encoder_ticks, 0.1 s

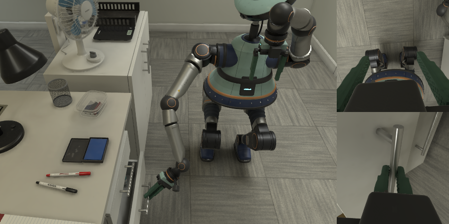R joints 59 34 -108 53 -152 64 53, 542 -472 366, 34 -70 -63, 1 67 -74, 12. L joints 147 -17 -135 34 -13 111 -138, 410 -34 960, 0 0 -100, 0 -100 0, 80. Torso joints 14. Camera 1248 -343 1514, -75 -3 -66, -4 100 -1
2722,2432,821,2652,321,2771,2647,12,3724,1860,517,2436,1895,3310,473,80,14

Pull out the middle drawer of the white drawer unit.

2736,2395,799,2690,336,2830,2686,0,3724,1860,517,2436,1895,3311,472,80,14
